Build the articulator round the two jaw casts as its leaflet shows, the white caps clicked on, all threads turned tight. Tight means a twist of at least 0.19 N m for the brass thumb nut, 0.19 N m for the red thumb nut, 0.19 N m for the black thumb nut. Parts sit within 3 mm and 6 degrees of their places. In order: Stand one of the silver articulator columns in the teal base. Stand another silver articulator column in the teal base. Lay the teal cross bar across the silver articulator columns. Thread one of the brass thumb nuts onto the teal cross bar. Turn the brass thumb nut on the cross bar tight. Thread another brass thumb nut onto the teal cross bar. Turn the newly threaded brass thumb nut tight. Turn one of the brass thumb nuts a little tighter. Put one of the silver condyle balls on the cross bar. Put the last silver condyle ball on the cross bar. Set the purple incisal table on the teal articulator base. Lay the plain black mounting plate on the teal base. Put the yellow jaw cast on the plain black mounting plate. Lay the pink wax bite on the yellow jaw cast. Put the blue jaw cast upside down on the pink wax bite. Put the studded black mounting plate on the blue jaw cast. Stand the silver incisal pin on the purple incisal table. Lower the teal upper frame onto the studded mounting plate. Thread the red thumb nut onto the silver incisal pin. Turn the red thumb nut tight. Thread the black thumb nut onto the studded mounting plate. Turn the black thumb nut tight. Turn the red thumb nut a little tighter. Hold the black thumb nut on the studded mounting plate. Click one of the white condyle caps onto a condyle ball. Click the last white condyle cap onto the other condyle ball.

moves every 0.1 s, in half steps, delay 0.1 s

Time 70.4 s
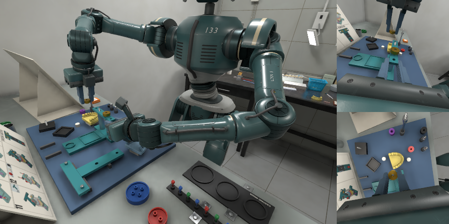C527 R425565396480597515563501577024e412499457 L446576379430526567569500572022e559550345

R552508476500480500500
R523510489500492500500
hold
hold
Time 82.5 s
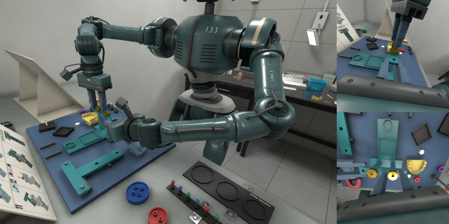C527 R432571392500600499403500523034e409508464 L446576379430526567569500572022e559550345

R500500500500410500500
R500500500500452500500
R500500500
hold
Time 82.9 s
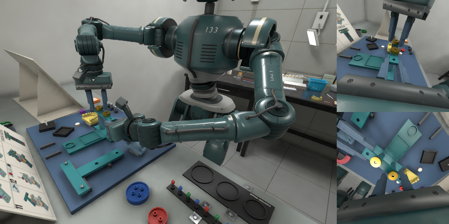C527 R433571392500600499402500482034e409509464 L446576379430526567569500572022e559550345

hold
R500500500500502500466
hold
hold
hold
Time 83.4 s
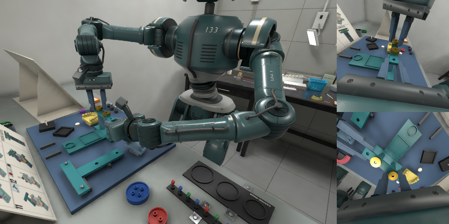C527 R432571392500600499402500483025e409509464 L446576379430526567569500572022e559550345

hold
hold
R500500500500524500500
R500500500500568500500e500492502
